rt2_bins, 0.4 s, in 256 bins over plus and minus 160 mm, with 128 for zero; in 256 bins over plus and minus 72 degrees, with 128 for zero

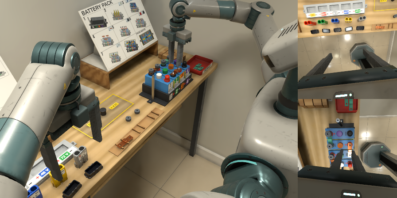R 554 -437 157, -1 1 -100, -97 24 1, 34. L 451 287 292, 0 0 -100, 0 -100 0, 128. Base. Camera 81 565 803, 41 -67 -62, -85 -53 0

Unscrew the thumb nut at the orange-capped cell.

0 156 118 129 127 128 79 187 128 128 128 128 128 128 0 128 128 128
